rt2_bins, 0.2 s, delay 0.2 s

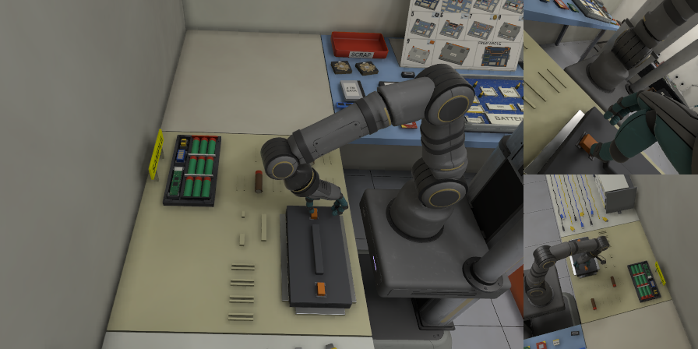R 327 58 855, -5 -1 -100, -100 1 5, 39, tips 13 13 105, 20 65 105, 6 65 105. Base. Camera 494 549 1558, -3 -64 -76, -100 0 4

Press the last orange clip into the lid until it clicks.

0 137 128 146 128 124 128 126 128 130 128 128 128 128 128 128 128 128 128 128
